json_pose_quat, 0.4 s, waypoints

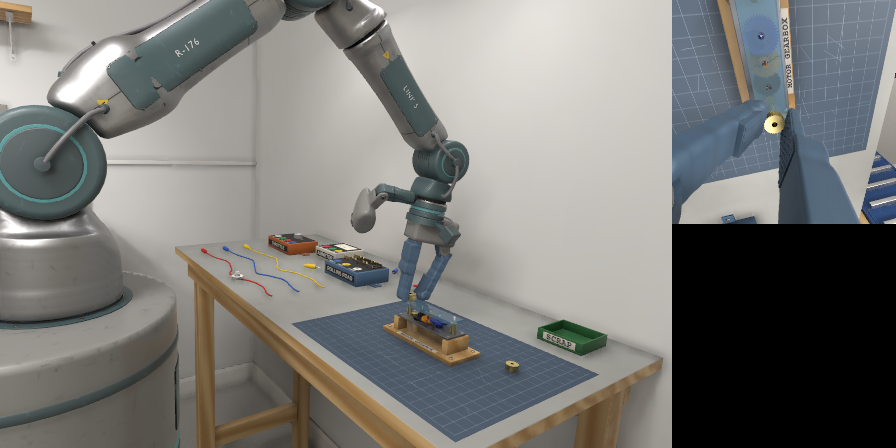R 582 -23 75, -17 7 -98, -92 34 18, 18. Base. Camera 35 -644 344, 52 84 -17, 85 -52 4
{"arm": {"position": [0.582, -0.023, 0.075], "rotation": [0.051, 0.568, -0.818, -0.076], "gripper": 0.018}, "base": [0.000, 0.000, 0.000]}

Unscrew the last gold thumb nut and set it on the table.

{"arm": {"position": [0.583, -0.031, 0.075], "rotation": [0.077, 0.893, -0.441, -0.042], "gripper": 0.000}}
